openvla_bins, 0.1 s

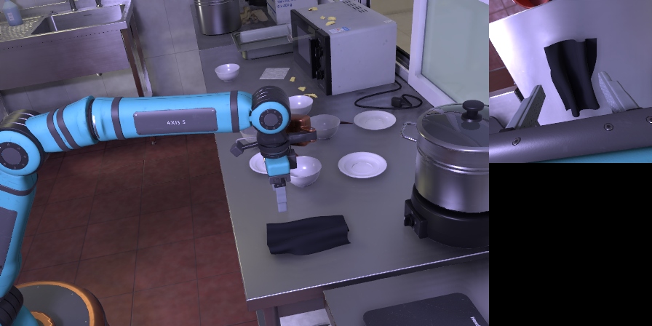R 82 76 1111, 13 84 53, -9 -52 85, 77. Camera 800, -13 -84 -52

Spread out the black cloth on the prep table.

131 132 128 128 128 127 178
